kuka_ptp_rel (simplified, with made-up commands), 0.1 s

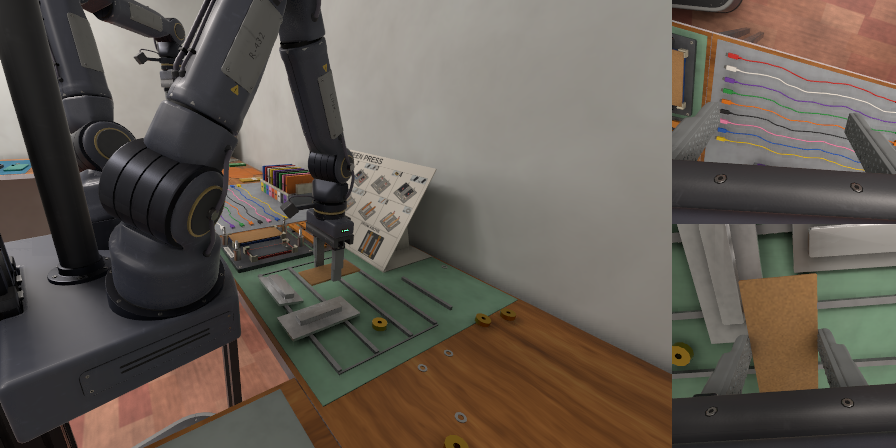R joints -29 35 -30 126 -8 24 21, 358 -185 80, 0 0 -100, 17 98 0, 57. L joints 15 -1 -17 85 -17 85 -32, 321 481 365, 0 0 -100, 0 100 0, 110. Torso joints 562. Base. Camera -60 -624 408, 66 66 -35, 72 -69 4

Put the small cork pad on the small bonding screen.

R: PTP_REL {A1 -3.59, A2 1.78, A3 0.91, A4 -1.48, A5 1.41, A6 1.11, A7 3.33}
R: GRIP(52.3)
